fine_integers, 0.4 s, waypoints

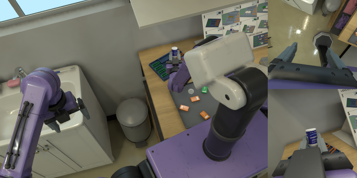R 656 -223 928, 89 -45 -3, -45 -89 0, 31. L 340 341 1205, 0 0 -100, 0 -100 0, 94. Base. Camera -71 197 1827, 56 -12 -82, -39 -91 -14
65569,-22305,92772,19947,-4751,19333,3055,33964,34062,120462,31401,0,10,9400,0,0,0

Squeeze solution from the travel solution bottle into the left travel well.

65562,-22300,92779,19942,-4749,19338,104,33957,34047,120467,31400,0,12,9400,0,1,-3
